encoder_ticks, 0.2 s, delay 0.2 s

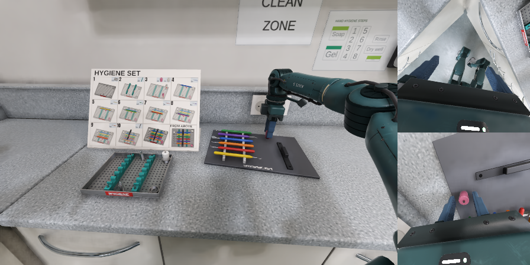R joints 112 44 -124 41 -66 91 -66, 567 -487 916, 0 0 -100, -85 52 0, 40. L joints 154 60 -116 122 -49 100 -104, 299 245 1045, 1 0 -100, 30 -96 0, 110. Torso joints 262. Base. Head -19 28. Camera 115 -30 1218, 83 -29 -47, -33 -94 0
3320,2547,642,2516,1294,3078,1298,40,3796,2729,723,3440,1487,3188,865,110,262,0,0,2048,1828,2365

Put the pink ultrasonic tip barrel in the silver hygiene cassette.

3320,2547,642,2516,1294,3078,1294,0,3796,2729,723,3440,1487,3188,865,110,262,0,0,2048,1828,2365
